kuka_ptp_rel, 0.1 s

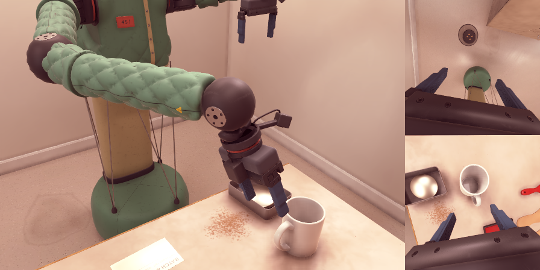R joints 89 21 -82 46 92 -74 -70, 1123 -171 133, 25 27 -93, 96 3 27, 79. L joints 105 58 -88 126 105 -97 70, 599 231 257, 0 0 -100, 0 -100 0, 110. Torso joints 636. Camera 1501 -552 587, -72 46 -51, 54 84 0

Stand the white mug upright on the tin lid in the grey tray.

R: PTP_REL {A1 -0.05, A2 0.04, A3 0.14, A4 0.01, A5 0.10, A6 0.02, A7 -0.51}
